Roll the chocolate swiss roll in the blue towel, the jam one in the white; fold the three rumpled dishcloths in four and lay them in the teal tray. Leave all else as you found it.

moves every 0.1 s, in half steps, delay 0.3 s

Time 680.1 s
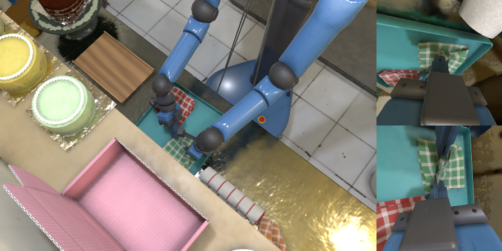C570 R475806345515578440450454427003e507742447 L489806329466594507444486418002e570738375

L502500500500500500514
hold
hold
hold
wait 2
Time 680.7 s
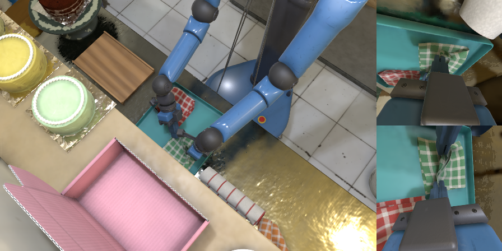C570 R475806345515578440450454427003e507742447 L489806329467594507444486418002e570738375

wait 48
R500500502500500500517 L500498502
L502494506
L506488510
R500498500 L512482516
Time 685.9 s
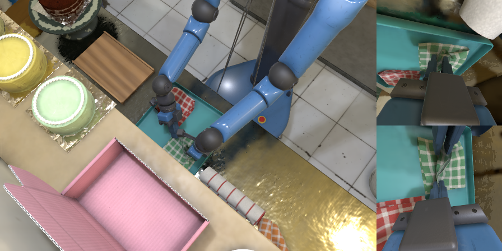C570 R475806345515578440450454427003e507742447 L489806329467594507444486418016e570738375

L516478522
L516476526
R502498502 L516472526
R506496506 L518472526498500502500
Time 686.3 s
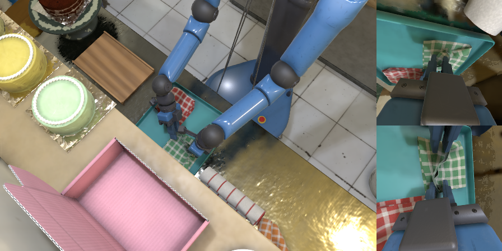C570 R475806345515578440450454427020e507742447 L491803332467594507444486418016e572740377

R510492514 L518474526496500502500
R514484520 L518474528496500502500
R516478524 L518472528496500502500
R520472528502500502500 L518472526496500504500
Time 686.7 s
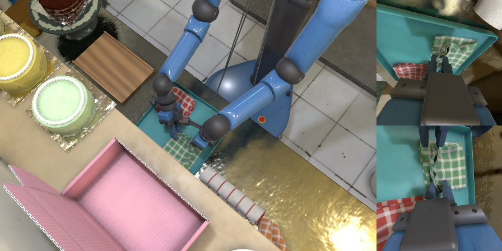C570 R475806346515578440450454427020e507742448 L495797338466594506445485418016e578743382

R520466530504502502500 L516474524496500504500
R520460530506504502500 L514474524496500502500
R520456528508504502500 L514474522496500502500
R518454528510502502500 L514478520496500504500
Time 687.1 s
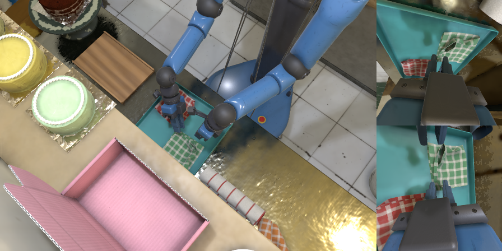C570 R479800352514579441450454427020e511745454 L499791343463593502445481419016e584746388

R518456526510502502500 L512482518496500504500
R516462520508502502500 L510486514
R512468516506502502500 L508488512
R508476512 L504492508
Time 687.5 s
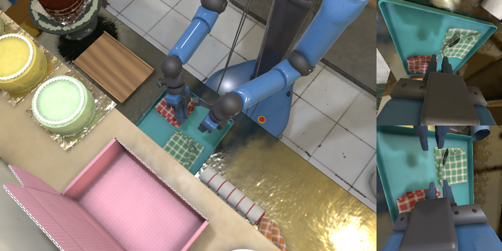C570 R483791358512583445449458425020e515747460 L502786348461592499446477419016e589747392

R506484508 L502496504
R502492502500500500500
R500498500 L500498500
hold
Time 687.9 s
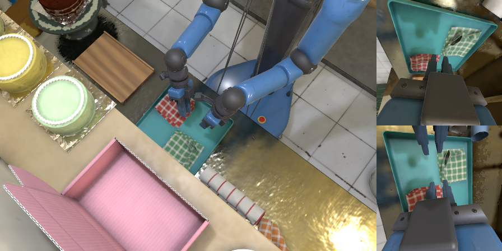C570 R486784362510585448449460424020e517747462 L504783350461592499446476419016e591748394

hold
R500498506500502500500 L498502492498500498500
R502496512502504502500 L496504482498500498497
R504494518502504504500 L492508472498500496500
R504494522502504504500 L492510466496498496500
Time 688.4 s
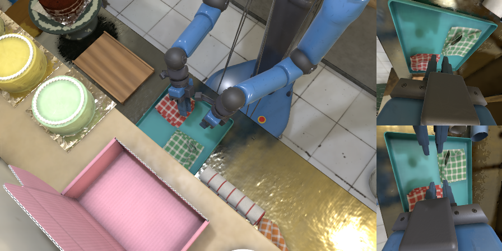C570 R486784362510585448448460424020e517747462 L504783350461592499446476419016e591748394

R504494522502506502500 L490512466496498496500
R504492524504506504500 L490514466496498494500
R504492524504506504500 L488514466496498494500
R502492522502506504500 L488514468496498496496
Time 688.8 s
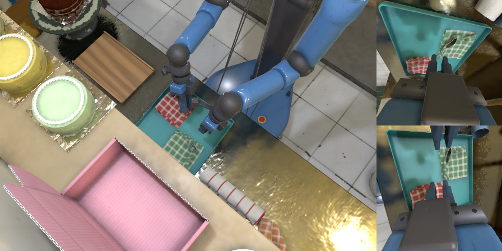C570 R487783366506586449447460425020e519748465 L502785345463593497446476420013e588747391

R504494524502506504500 L488514470496498496500
R504494524504506504500 L488516470496498494500
R504494524504506502500 L486516472
R504492524502506502500 L482516474498500496500
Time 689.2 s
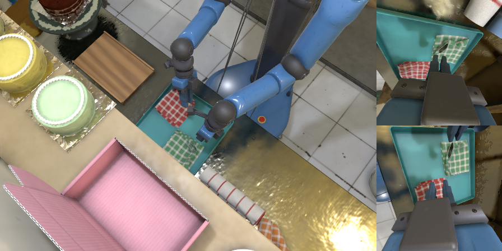C570 R487781371501587451445460427020e521748469 L499788337467594494446476420009e583745387

R504492522502506504500 L482518474496498494500
R504494524504506504500 L480518472496498496503
R502494524504506504500 L478520472496498496503
R504492524502506504500 L478520470496498496491
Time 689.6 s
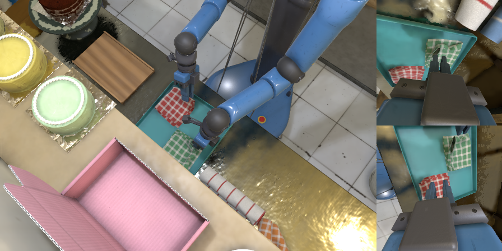C570 R488780376497588453442460429020e523749473 L496792331471595492445476420009e578743383

R504492524502506504500 L482522474496500496500
R504492524504506504500 L486524480496500496500
R504494524504506502500 L490528488498498496500
R504494522502506502500 L496530494498498498500
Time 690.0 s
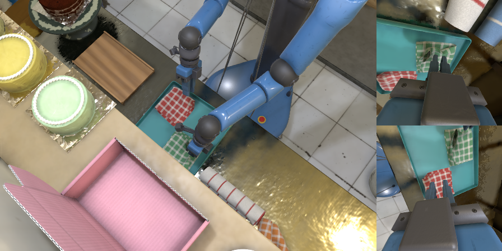C570 R489778381492589455440460431020e525749477 L491797325474596489446476419012e571740378

R504492522502504504500 L502532502
R504494520504504504500 L506532510500500498500
R502494514502504502500 L514522518504500492500
R502498510 L518508526506498486500
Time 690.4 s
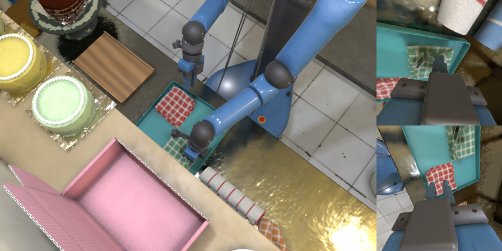C570 R490777386488590457438460433020e527748481 L489803321477596487446476420000e567737376

R500498506 L522504532508498486500
L524502534506500490500
L522502532504500494500
L520500526
